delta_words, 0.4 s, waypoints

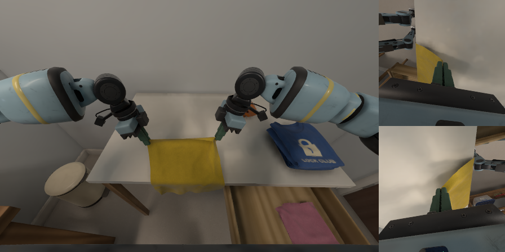R 108 361 298, -25 97 -7, 0 -7 -100, 2. L -155 370 282, 26 96 -10, 2 9 100, 2. Base. Head 0 46. Camera 1292, 0 72 70, 100 0 0

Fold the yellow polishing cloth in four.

R right 1 down 22 away 49 tipnear 1 open 2 L down 21 away 46 tipnear 1 close 2 B500500500 E500500
